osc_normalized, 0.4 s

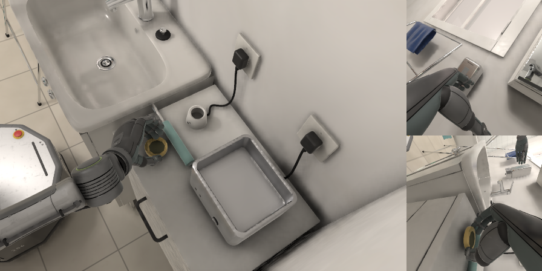R 569 -457 29, 65 -11 -75, 22 97 4, 45, tips 17 25 148, 25 93 150, 5 83 147, -15 85 145, -33 87 130. L 655 237 330, 88 -46 -12, -47 -80 -37, 114, tips 18 13 147, 25 -124 148, 5 -124 149, -15 -125 145, -33 -123 122. Camera 434 -794 762, 32 36 -88, 84 -53 9

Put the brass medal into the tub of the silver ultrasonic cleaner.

[0.045, -0.087, 0.370, 0.000, 0.000, 0.000, 0.40, -0.004, -0.071, 0.014, 0.000, 0.038, 0.004, 0.000, 0.023, 0.009, 0.000, 0.000, 0.000, 0.000, 0.000, 0.000, 0.000, 0.000, 0.000, 0.000, 0.000, 0.000, -1.00, 0.000, 0.000, 0.000, 0.000, 0.000, 0.000, 0.000, 0.000, 0.000, 0.000, 0.000, 0.000, 0.000, 0.000, 0.000]
